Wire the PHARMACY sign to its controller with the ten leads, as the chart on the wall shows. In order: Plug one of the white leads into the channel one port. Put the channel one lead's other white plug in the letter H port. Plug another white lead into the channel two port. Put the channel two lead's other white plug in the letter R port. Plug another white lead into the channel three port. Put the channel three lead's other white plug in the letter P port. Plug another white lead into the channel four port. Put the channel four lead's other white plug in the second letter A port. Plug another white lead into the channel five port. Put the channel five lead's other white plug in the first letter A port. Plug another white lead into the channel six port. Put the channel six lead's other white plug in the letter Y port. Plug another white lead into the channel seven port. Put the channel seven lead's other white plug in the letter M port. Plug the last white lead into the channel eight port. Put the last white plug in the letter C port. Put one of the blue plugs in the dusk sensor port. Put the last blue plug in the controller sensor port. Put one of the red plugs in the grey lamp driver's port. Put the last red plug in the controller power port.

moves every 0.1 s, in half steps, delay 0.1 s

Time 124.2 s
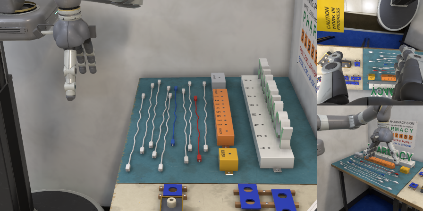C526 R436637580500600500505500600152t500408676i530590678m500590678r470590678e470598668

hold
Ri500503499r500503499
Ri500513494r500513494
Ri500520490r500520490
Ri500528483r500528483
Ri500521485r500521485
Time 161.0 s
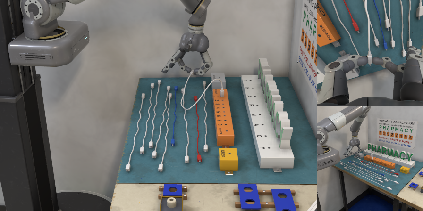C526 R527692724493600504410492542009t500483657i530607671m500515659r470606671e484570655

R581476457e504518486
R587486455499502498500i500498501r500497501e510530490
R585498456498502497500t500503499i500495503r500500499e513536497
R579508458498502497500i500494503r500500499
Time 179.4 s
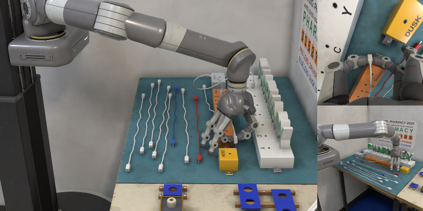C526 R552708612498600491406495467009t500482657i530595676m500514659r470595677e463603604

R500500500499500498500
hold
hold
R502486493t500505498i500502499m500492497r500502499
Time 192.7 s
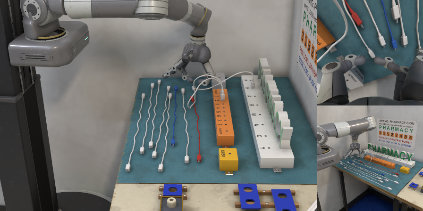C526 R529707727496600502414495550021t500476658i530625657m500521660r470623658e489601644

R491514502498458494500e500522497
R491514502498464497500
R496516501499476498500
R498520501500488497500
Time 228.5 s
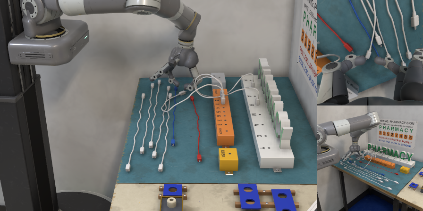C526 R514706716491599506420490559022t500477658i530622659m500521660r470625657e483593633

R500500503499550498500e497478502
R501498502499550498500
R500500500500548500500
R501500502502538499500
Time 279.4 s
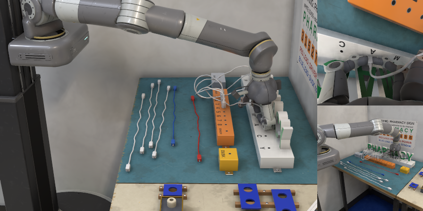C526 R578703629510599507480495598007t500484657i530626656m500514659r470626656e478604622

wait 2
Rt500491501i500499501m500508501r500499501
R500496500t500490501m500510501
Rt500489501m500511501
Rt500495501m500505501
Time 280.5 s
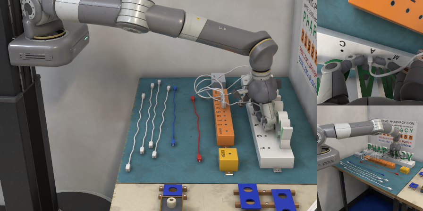C526 R578702629510599507480495598022t500476658i530625656m500521660r470625657e478604621

R510438503499502483500
R507410505488504484500
R506402511471506490500e490404516
R514398517459506494500
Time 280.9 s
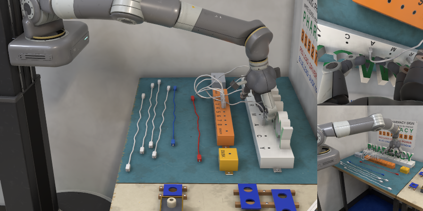C526 R580691629519598503481501598022t500476658i530625656m500521660r470625657e474592618

R519400518453506496500
R526408513449508497500
R526416510446506499500
R505424503450496504500
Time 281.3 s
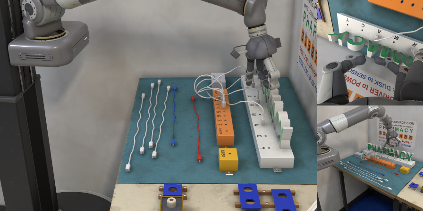C526 R584669632522593469487534593021t500476658i530625656m500521660r470625657e477574633

R474436493461486508500e491454530
R435466475483472514500e457444468
R409498465503462520500e429444426
R399514462514460524500e418456412
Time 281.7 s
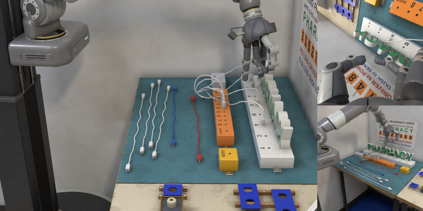C526 R579656630523582448474556579021t500476658i530625656m500521660r470625657e475562639

R399518465517460525500e415466414
R398516468519460524500e414476417
R399516465519460524500e414490420
R400516464517460525500e415500424
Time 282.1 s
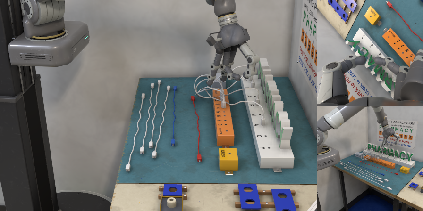C526 R556659623522591465442541570021t500476658i530625656m500521660r470625657e456554620

R402516466517460525500e417510430
R400518467519462524500e418516435
R399520465517462522500e422524440
R404528466515464522500e430530443
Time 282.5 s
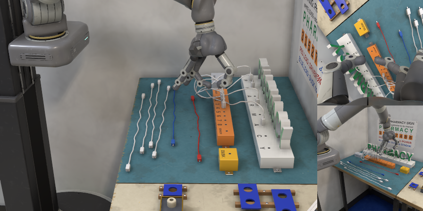C526 R533663615514597481418522552021t500476658i530625656m500521660r470625657e437555605

R408540468515468522500e438536450
R412552470514472517500e445538457
R415560470511476514500e449540461
R419564472510480513500e454542465
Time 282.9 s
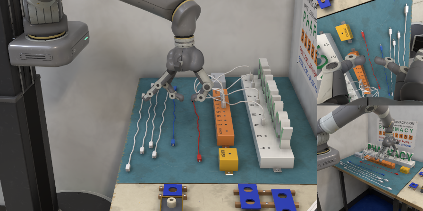C526 R512671608503600493405505531021t500476658i530625656m500521660r470625657e422561594

R423568474507482512500e457546468
R426570474506484511500
R431572478506486511500
R452574484505490506500e483550478
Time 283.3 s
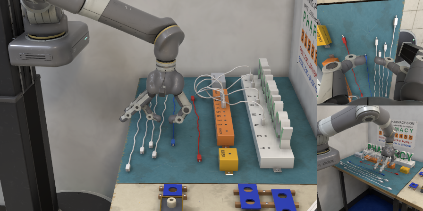C526 R494686602495600499401495516021t500476658i530625656m500521660r470625657e412571587

R474576493502494503500e498554481
R489568496e507546487
R499552498e511536491
R500528500
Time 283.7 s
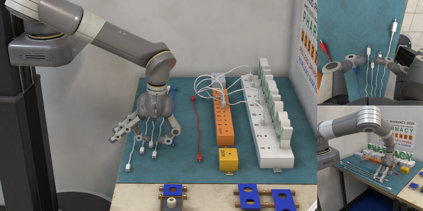C526 R487703600491600501401491511021t500476658i530625656m500521660r470625657e410582583

hold
hold
hold
R498518501
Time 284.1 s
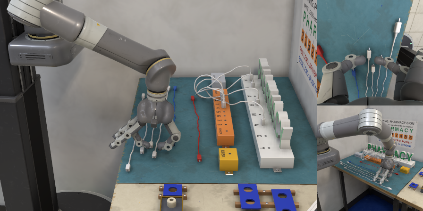C526 R487706600492600501401492511021t500476658i530625656m500521660r470625657e411584582

R498534501
R500534500
R500528500e505524496
R500516500
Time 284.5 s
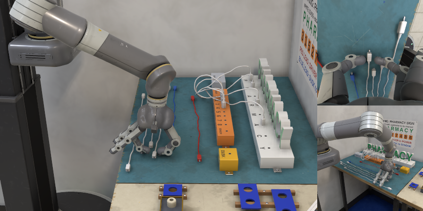C526 R487712600491600501401491511021t500476658i530625656m500521660r470625657e413588582

hold
R497504500
hold
Rt500502501m500496500
Rm500495500
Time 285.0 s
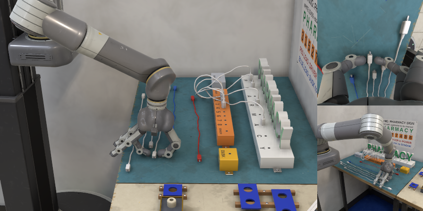C526 R487713600492600501401492511021t500477657i530625656m500521660r470625657e412590581

Rt500503501m500495500
Rt500503501m500495500
Rt500503501m500495500
Rt500503501m500495500
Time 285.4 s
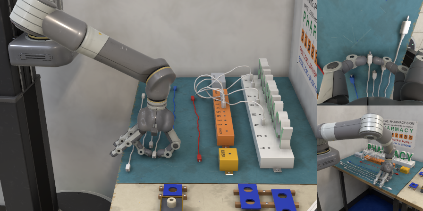C526 R487713600492600501401492511014t500479657i530625656m500516660r470625657e412590581

Rt500499500m500499499
Rt500500499i500498502m500497497r500498502
R497502500t500501499i500493506m500495497r500493506
R499488498i500490508r500491508
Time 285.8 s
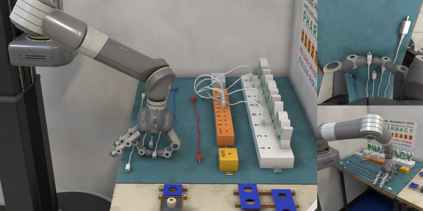C526 R487713600492600501401492511010t500480657i530624657m500513659r470624658e412590581

R501472494t500503499i500491507m500495498r500491507
R510464471i500492506r500492506
R518464445t500504499i500492505r500493505e493492501
R527464431i500492505r500497502e497500500
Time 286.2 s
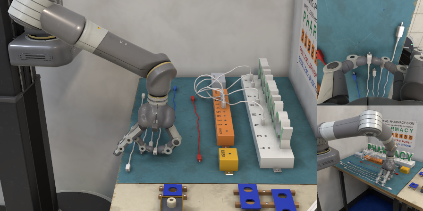C526 R488708596492600501401492511009t500480657i530613666m500513659r470610669e412586582

R530460435i500492505m500495498e506500501
R539446469500496500500i500492505
R551436503500492500500i500492505
R564442526500488500500
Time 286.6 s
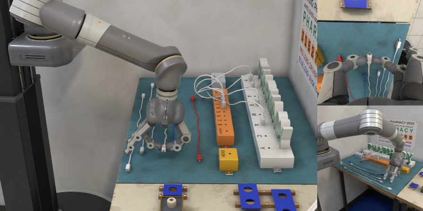C526 R496697586492600501401492509009t500481657i530603673m500513660r470606672e413585583

R576456535499484498500e558494515
R583474537499480498500
R588488540499478498500
R592494542499476498500
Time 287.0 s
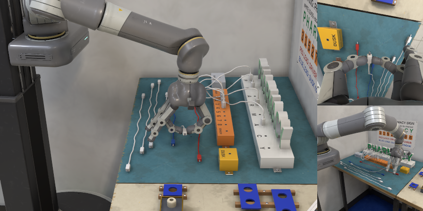C526 R513688593492600500400492495009t500481657i530599675m500513660r470606672e425582586

R592496542500476497500e575528525
R591496541500476497500e572532527
R588496540500476497500e572528533
R585504540500478497500e568532535
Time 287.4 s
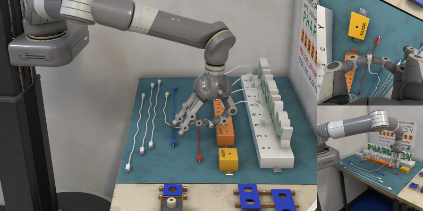C526 R534687602493600499403493477009t500481657i530599675m500513660r470606672e443588592

R577518536499484496500e563536534
R559538527499490496500e555540531
R542552518e539544523
R527552512
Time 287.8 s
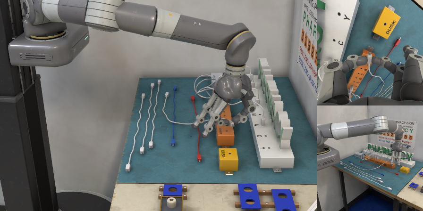C526 R548692609494600499406494466009t500481657i530599675m500513660r470605672e457596600

R519542508
R511524504
hold
hold
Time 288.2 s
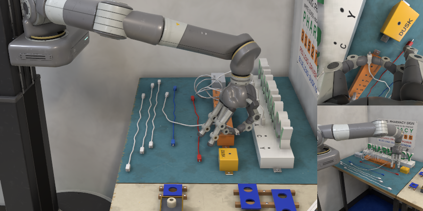C526 R553701611495600499406494466009t500481657i530599675m500513660r470605672e462602604

hold
hold
R500512500
R499522498
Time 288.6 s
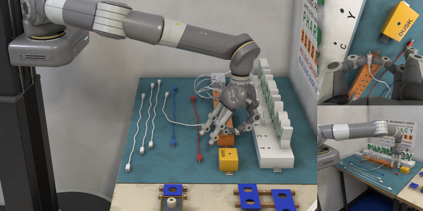C526 R553701611495600498406495467009t500481657i530599675m500513660r470605672e462602603

R500524497
R500520497497500500500
R498522501494500499500
R499520506493500498500
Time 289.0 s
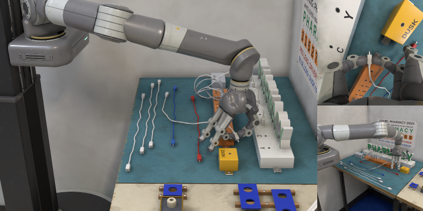C526 R553706610495600497406495467009t500481657i530599675m500513660r470605672e463605604

R499514508492500496500
R496506508489500496500
R497502505
R500500503
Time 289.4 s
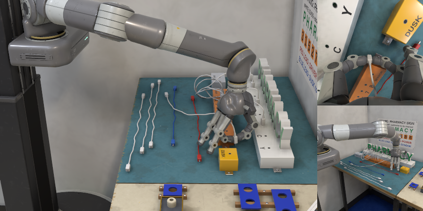C526 R552708611497600491406495467009t500481657i530599675m500513660r470605672e463604604

R501500502499500498500
hold
hold
R502486493t500505498i500501499m500492496r500504497
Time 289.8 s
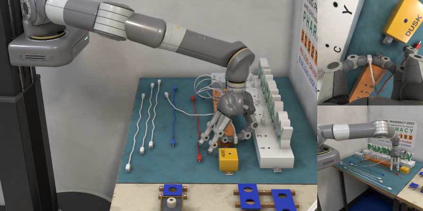C526 R552709612498599490406495467009t500481657i530599675m500513660r470605672e463603604

R504468486t500510495i500503498m500484491r500506496
R503444488t500515492i500502498m500476485e493476495
R500428497501500502500t500516491i500499500m500475483r500504497e488468494
R492422519505498503500t500516491i500496502m500475484r500501499
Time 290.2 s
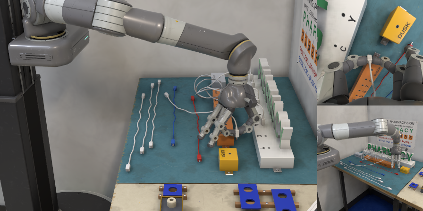C526 R553702610498599490406495467007t500482657i530601674m500512659r470608670e462600604

R483426544509496505500i500496502r500499500
R480432562513494507500i500496502
R476444573516494508500r500503498
R470466582520494510500e494486499
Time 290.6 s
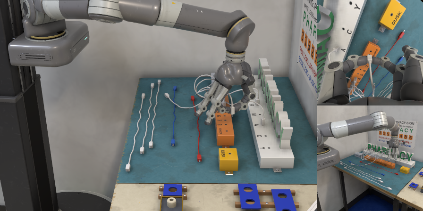C526 R549684620495600498407495463006t500483657i530596676m500512660r470603673e459590603

R468482589521492511500e500502500
R471494592521492511500e504508502
R476502593521492511500e513514507
R501516588520494510500e533526522
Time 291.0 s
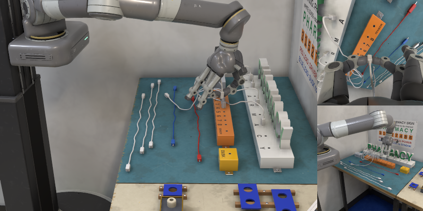C526 R544680638490599510409495458006t500483657i530595676m500512660r470605672e459588603

R529530579515496506500e548540536
R536546556508496504500e546548535
R525556531504498502500
R511554511
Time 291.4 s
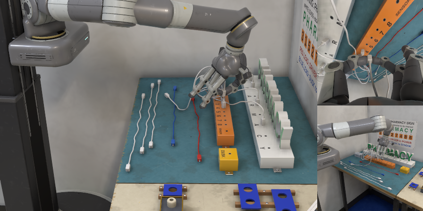C526 R548688655483596520411494454006t500483657i530595676m500512660r470605672e467596610

R504546502
R500526500
Rt500516491i500499500m500474483
R499500498
